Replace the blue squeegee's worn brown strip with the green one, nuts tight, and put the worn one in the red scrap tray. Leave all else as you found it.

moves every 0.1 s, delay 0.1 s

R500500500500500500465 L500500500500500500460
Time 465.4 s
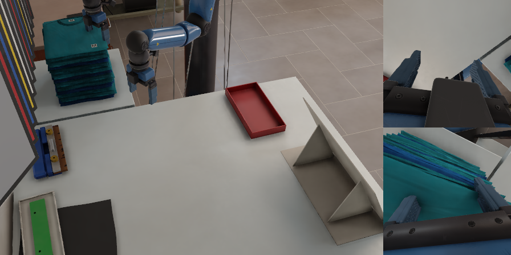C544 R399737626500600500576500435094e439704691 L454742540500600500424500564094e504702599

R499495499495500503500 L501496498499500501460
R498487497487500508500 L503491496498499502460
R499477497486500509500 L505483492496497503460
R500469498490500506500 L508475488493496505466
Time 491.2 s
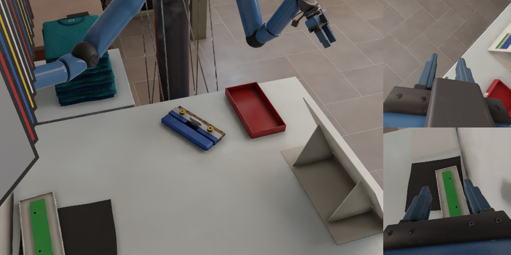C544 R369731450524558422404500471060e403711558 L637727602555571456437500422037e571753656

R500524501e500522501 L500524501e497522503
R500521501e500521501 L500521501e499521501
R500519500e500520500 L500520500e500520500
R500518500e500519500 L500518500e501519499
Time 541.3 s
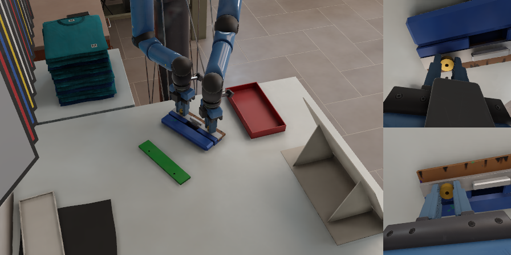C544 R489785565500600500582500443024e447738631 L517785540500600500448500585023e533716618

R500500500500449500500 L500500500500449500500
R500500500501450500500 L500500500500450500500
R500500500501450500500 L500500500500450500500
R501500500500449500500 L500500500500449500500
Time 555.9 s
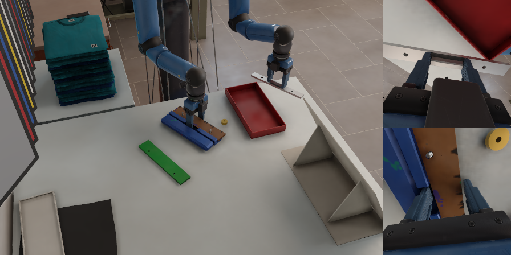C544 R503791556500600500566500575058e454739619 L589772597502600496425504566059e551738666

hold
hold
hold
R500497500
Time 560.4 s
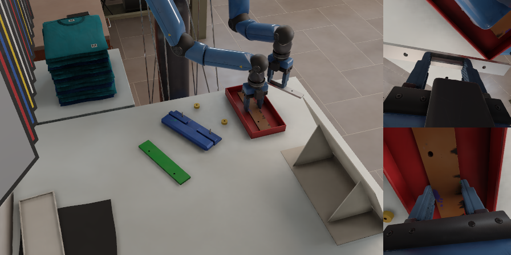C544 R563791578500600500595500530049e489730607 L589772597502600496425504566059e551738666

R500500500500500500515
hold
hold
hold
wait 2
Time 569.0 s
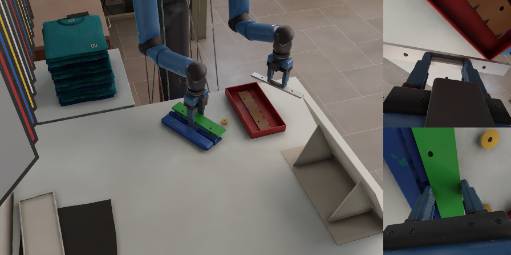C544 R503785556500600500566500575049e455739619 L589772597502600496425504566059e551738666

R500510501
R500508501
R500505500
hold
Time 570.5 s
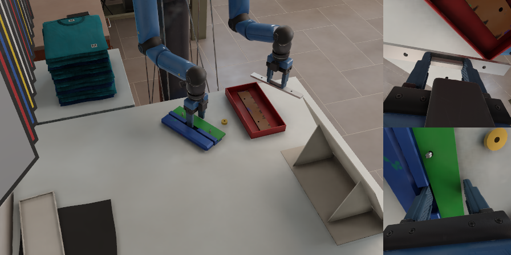C544 R503789556500600500566500575058e454739619 L587772596502600497425504566059e551738665

R495472506500498500500 L460504480502500501500
R489480515500496500500 L454505477502500501500
R481491524501493500500 L453505476
R473497533501490500500 L452505476501500501500
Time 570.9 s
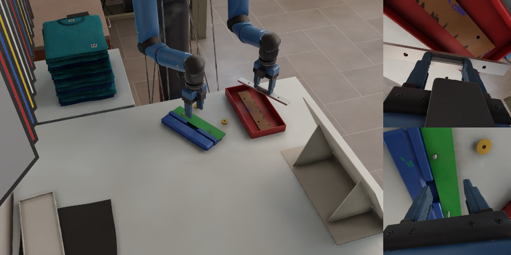C544 R500779560500600499564501577058e453739622 L571774588501600499425501566059e550738662

R469499539500488500500 L452504476
R468500542500488500500 L452502475
R468501541500488500500 L452500475
R469501539500488500500 L452499475
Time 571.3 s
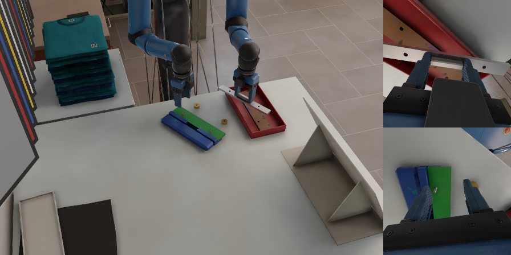C544 R487778576500600500549500587058e440736638 L550777577501600501425500566059e546736654

R473500535500489500500 L452499474
R480500526500492500500 L452499474
R487500516501495500500 L452498474
R494500507 L452498474
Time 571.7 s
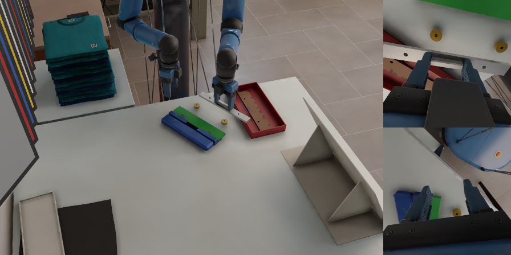C544 R475778591500600499535501594058e428729655 L529777566501600501425500566059e540732643

R498500502 L453499475
R500500500 L460499479
L469500483
L481505489499499501500
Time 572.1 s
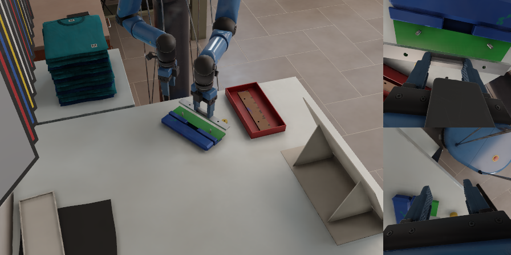C544 R474778593500600500533500594058e427727657 L509777555501600501425500566059e531725631

L491509495
L497507499
hold
hold
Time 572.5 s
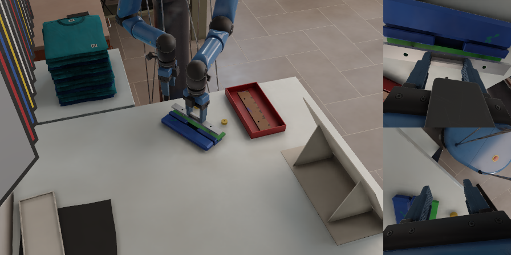C544 R474778593500600500533500594058e427727657 L503780552500600500424500565059e529723628

hold
L500502500
L500505500500501500500
L500507500
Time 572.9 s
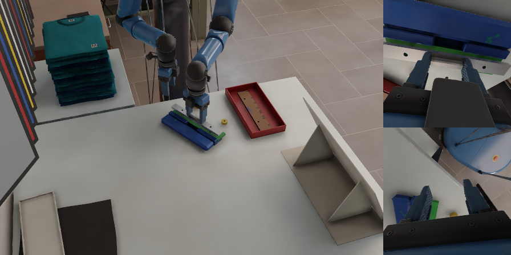C544 R474778593500600500533500594058e427727657 L503781552500600500424500565059e529723628

L500508500
L500509500
L500508500
L500505501
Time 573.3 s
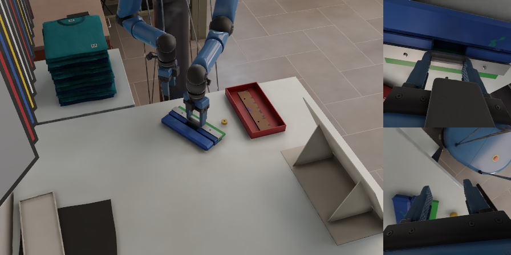C544 R474778593500600500533500594058e427727657 L503785552500600500425500566059e529723628

hold
hold
L500501500500500499511
hold
hold
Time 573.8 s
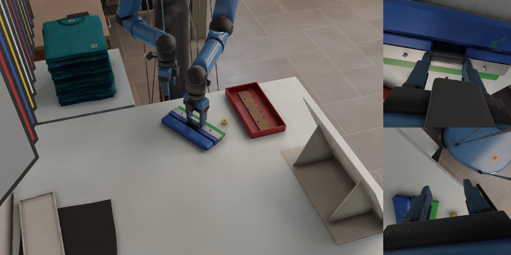C544 R474778593500600500533500594058e427727657 L503786552500600500425500566059e529723627

hold
hold
hold
L500495500
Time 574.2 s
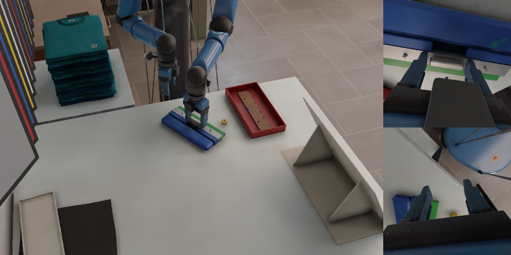C544 R474778593500600500533500594058e427727657 L503786552500600500425500566070e529723627

L500486500
L502482501500494500500
L505483501500484500500
R502500500499496500500 L509489501500471500500
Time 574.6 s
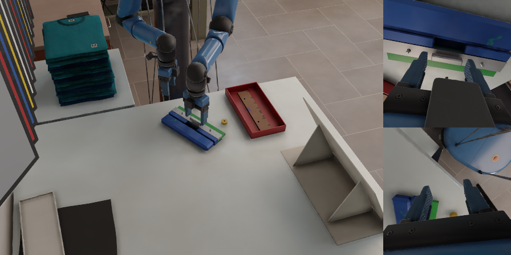C544 R474778593500600500533500594058e427727657 L503781552500600500422500563070e529723628

R505500498499490500500 L513495502500458500500
R510500496500481501500 L515499502500451500500
R516500494500470501500 L515501502500449500500
R521501492500461500500 L515501502500449500500
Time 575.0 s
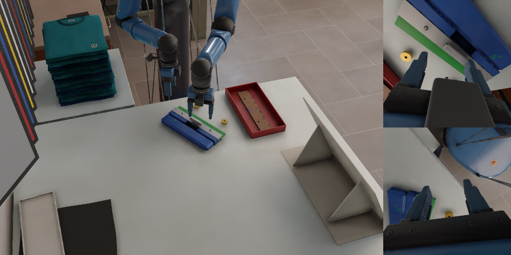C544 R476778592500600500517500598058e427729654 L508778553500600500400500509070e531724629

R524501491501456500500 L515500502500449500500
R526501490500454500500 L515500502500449500500
R526501490500452500500 L515501503500449500500
R525501490500452500500 L515500503500449500500
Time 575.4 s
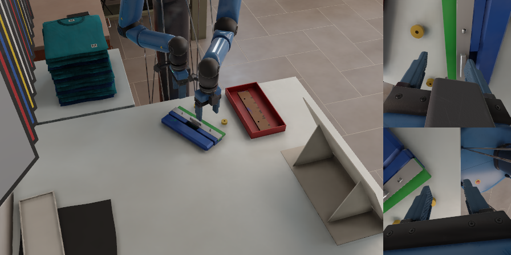C544 R487779588500600500454500589058e430733643 L515779554500600500424500435070e534726631

R525501490500452500500 L515500502500449500500
R524501491500455500500 L515500502500448500500
R522500492500459500500 L515500503500449500500
R518500493500467499500 L515501503500449499500
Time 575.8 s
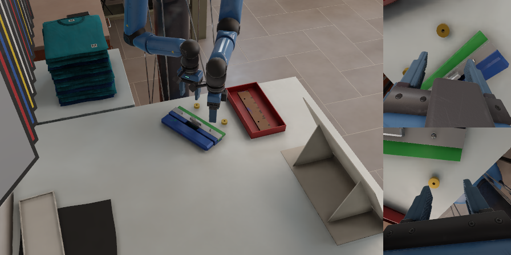C544 R498779584499600500406500535058e438737634 L522779555500600500493500400070e537727633

R512500495500478499500 L514501503500449499500
R506500498500487500500 L514500502500450500500
L514500502500453500500
L511500502500461500500
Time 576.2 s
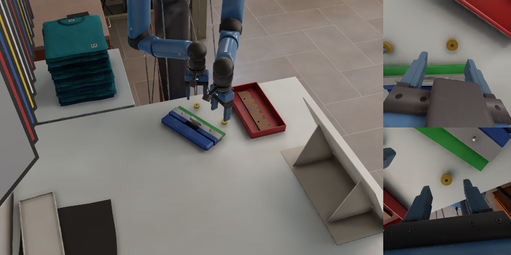C544 R504779581500600500400500498058e442738630 L528779556500600500566500425070e539729635

R500500500 L508500501500472500500
L505500501500484500500
L501500501500494499500
L500499500
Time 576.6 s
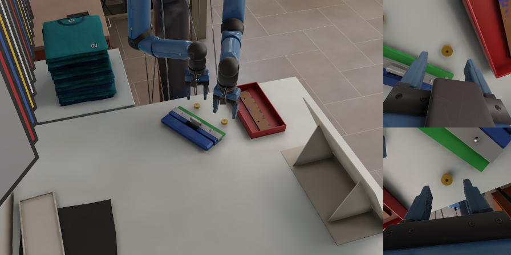C544 R504779581500600500400500498058e442738630 L532779557500600500592500461070e541729636

hold
hold
R500507501500500500482 L500507500500500501470
R500514501 L500515500
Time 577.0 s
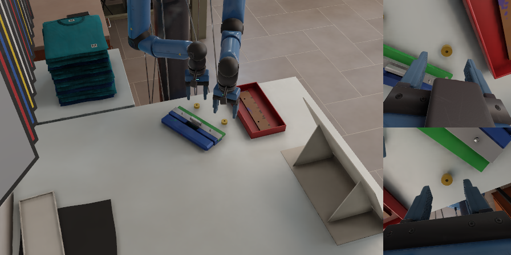C544 R504779581500600500400500498058e442738630 L532779557501600500592500462070e541729636

R500521500 L500522501
R500525500 L499525500
R500521500 L499521500
R500514500 L500514500
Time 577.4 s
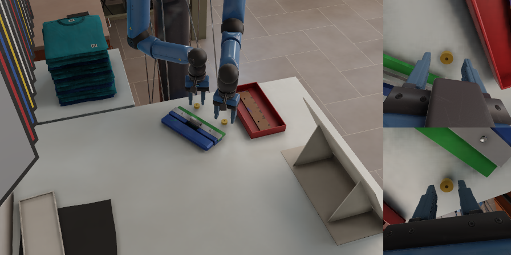C544 R504788582500600500400500498040e441738630 L532788557500600501592501462052e541729636

R500507500 L500507500
hold
hold
hold
hold
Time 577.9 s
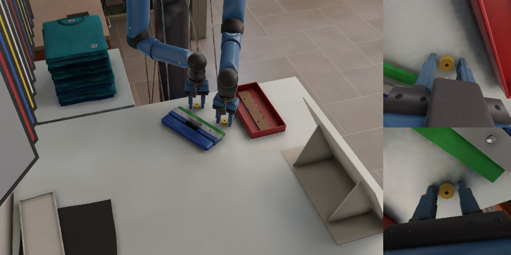C544 R504792582500600500400500498040e441738631 L532792557500600500592500462040e541729636

R500500500500500500474 L500500500499500500474
hold
hold
hold
hold
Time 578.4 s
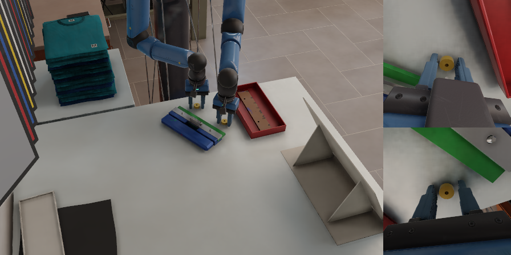C544 R504792582500600500400500498034e441738631 L532792557500600499592500462028e541729636

hold
R501496500 L500496500
R501490500 L500490500
R500483500 L500483500
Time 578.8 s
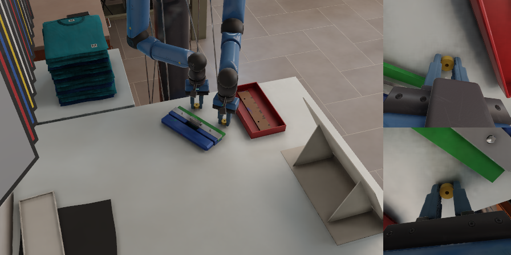C544 R504792582500600500400500498024e441738631 L532792557500600500592500462023e541729636

R500475500501500500500 L500475501
R500474500 L500474501
R500481500 L500481501
R500489500 L500489500
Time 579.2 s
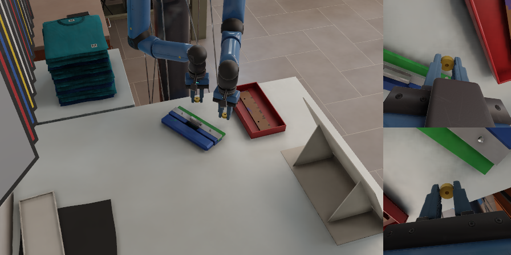C544 R504782581500600500400500498024e442738630 L532782557500600499592500462023e541730637

hold
hold
hold
L500499500
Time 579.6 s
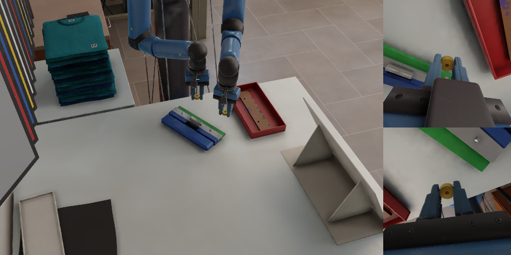C544 R504780581500600500400500498024e442738629 L532779557500600500592500462023e541729636

hold
hold
hold
L500499500
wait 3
R494499494 L493500493500501499500
R487499486499501500500 L486500485500502499500
R480500478499502500500 L480499478500502500500
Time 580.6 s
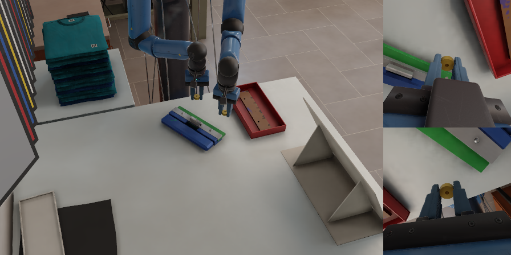C544 R503779580500600500400500498024e443738630 L531779556500600500592500461023e540729635

R475500473500503500500 L476499473500502500500
R475500472500503500500 L475500472500503500500
R478501476 L478501475
R486505484499501501500 L485505483
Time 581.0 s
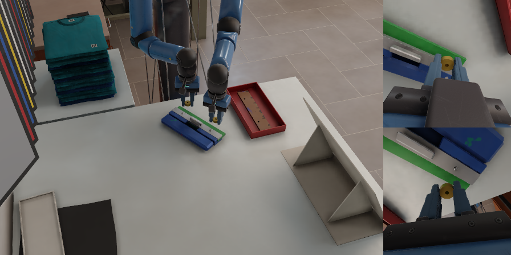C544 R493780569501600501400501502024e445738631 L521780544501600500591500458023e535721623

R493509492 L493509492499501500500
R497507497 L498507498
hold
hold
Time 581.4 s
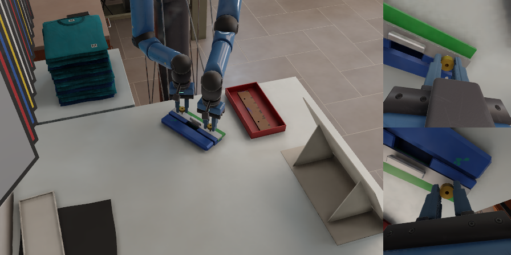C544 R489783565500600500400500502024e447738631 L517782539501600500590499456023e533716618

hold
hold
R501502500 L500502500
R501504500 L500505500
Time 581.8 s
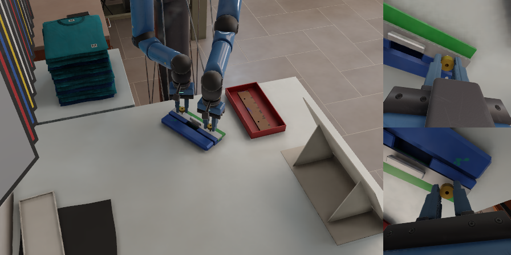C544 R489783565500600500400500502024e447738631 L517783540501600500590499456023e533716618

R500506500 L500506500500500501500
R500506500 L500505500
R500503500 L499503500500500500500
hold
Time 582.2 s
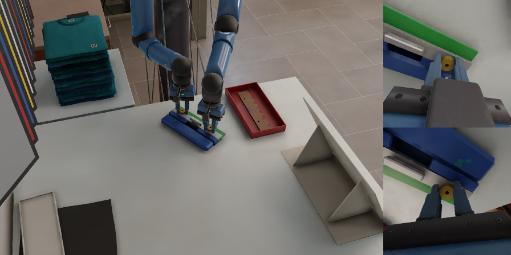C544 R489785565500600500400500502024e446738631 L517785540500600500590500456023e533716617

hold
R500501500501522500500 L500501500500522500500
R500501500501544500500 L500501500500544500500
R500501500500551500500 L500501500500550500500
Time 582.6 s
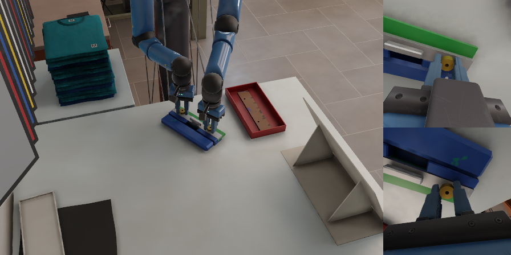C544 R489785565500600500403500525024e447738631 L517785540500600500577500437023e533716617

R500501500500551500500 L500501500500551500500
R500501500500551500500 L500501500500551500500
R500501500500552500500 L500501500500551500500
R500501500500552500500 L500501500500551500500
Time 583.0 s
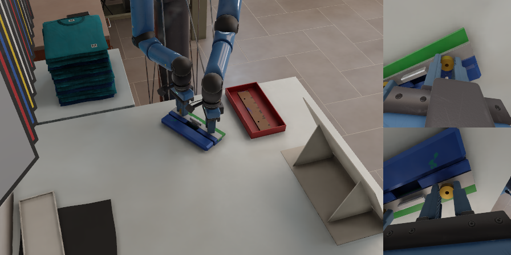C544 R489785565500600500449500586024e447738631 L517785540500600500511500401023e533716617

R500501500500551500500 L500501500500551500500
R500501500500551500500 L500501500500551500500
R500501500500552500500 L500501500500551500500
R500501500500552500500 L500501499500551500500
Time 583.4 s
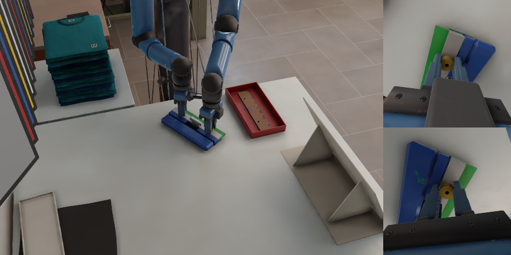C544 R489785564500600500525500597024e447738631 L517785540500600500437500422023e533716617

R500501500500551500500 L500501499500551500500
R500501500500551500500 L500501499500551500500
R500501500500551500500 L500501499500551500500
R500501500500551500500 L500501499500552500500
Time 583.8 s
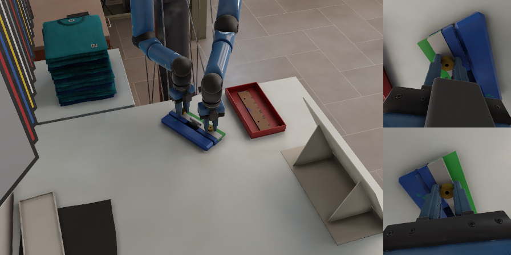C544 R489785564500600500586500550024e447738631 L517785540500600500401500489023e533716617

R500501500500551500500 L500501499500552500500
R500501500500551500500 L499501499500551500500
R500501500500551500500 L499501499500551500500
R500501500500551500500 L499501499500551501500
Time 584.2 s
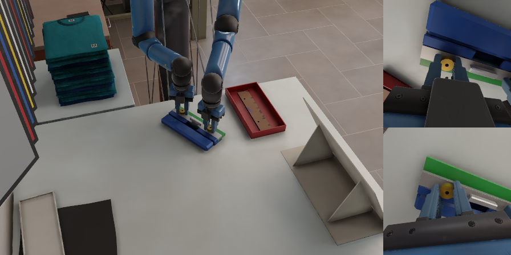C544 R489785564500600500597500474024e447738631 L517785540501600500422500563023e533716617

R500501500500551500500 L499501500500551501500
R500500500500551500500 L499501500500551500500
R500500500500551500500 L499501500500551500500
R500500500500551500500 L499501500500551500500
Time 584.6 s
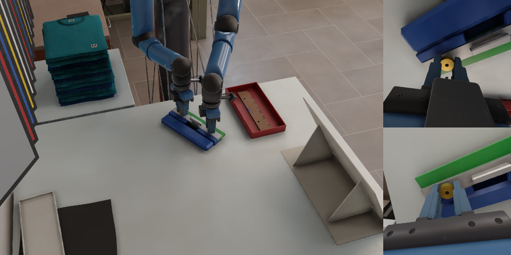C544 R489785564500600500550500413024e447738631 L517785540500600500489500599023e533716617

R500500500500550500500 L499501500500551500500
R500500500500550500500 L499501500500551500500
R500500500500551500500 L499501501501551500500
R500500500500551500500 L499501501501551500500
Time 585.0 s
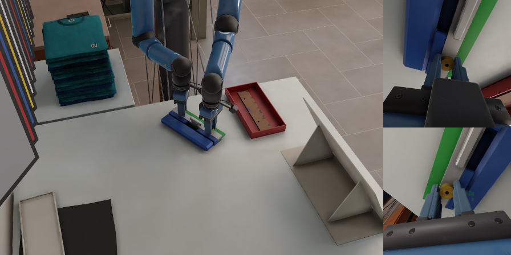C544 R489785564500600500475500403024e447738631 L517785539500600500563500578023e533716617

R500500500500547500500 L499501501500547500500
R500500500500529500500 L499500501500529500500
R500500500500510500500 L499500501501510500500
hold
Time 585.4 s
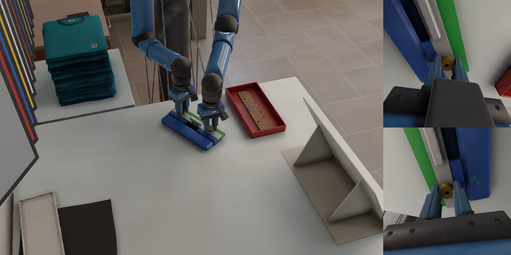C544 R489785564500600500428500431024e447738631 L517785539500600500594500533023e533716617

hold
R500500500500500500510 L499501501500500500511
hold
hold
hold
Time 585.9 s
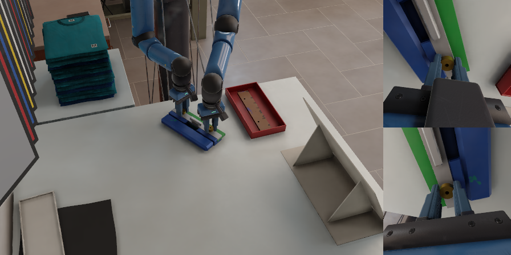C544 R489785564500600500427500431024e447738631 L517785539500600499595500532024e533716617

L500500500
R500500500
R500500500500496500500 L500499500500496500500
R500500500500478500500 L500499500500478500500
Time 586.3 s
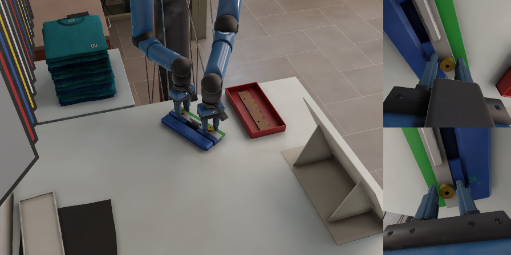C544 R489785564500600500428500431034e447738631 L517785540500600500594500533034e533716617

R500500500500459500500 L500499500500459500500
R500500500500451500500 L500500500500451500500
R500500500500449500500 L500500500500449500500
R500499500500449500500 L500500500500449500500
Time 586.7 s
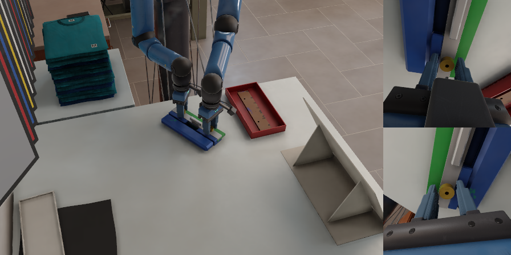C544 R489785564500600500481500402034e447738631 L517785540500600500558500582034e533716617

R500499500500450500500 L500500501500449500500
R500500500500450500500 L500500501500449500500
R500500500500449500500 L500499500500449500500
R500500501500449500500 L500499500500449500500
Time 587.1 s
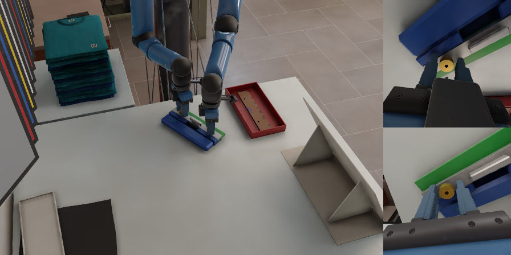C544 R489785564500600500556500417034e447738631 L517785540500600500482500598034e533716617

R500499501500449500500 L500500500500449500500
R500499500500449500500 L500500500500450500500
R500500500500450500500 L500499500500450500500
R500500500500449500500 L500500500500449500500
